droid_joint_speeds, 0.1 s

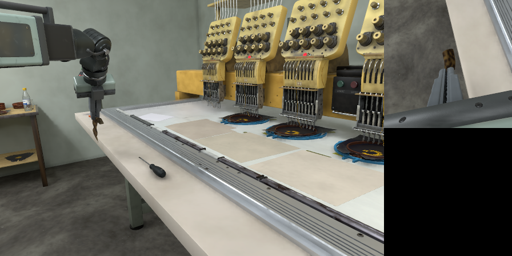R joints 10 61 29 -71 -60, 725 0 133, 40 40 -82, 71 -71 1, 2. Torso joints 694. Camera -62 -564 295, 93 28 -24, 27 -96 -5

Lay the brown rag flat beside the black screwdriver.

[0.00, 0.001, -0.02, -0.01, 0.01, 0.99, -0.055]
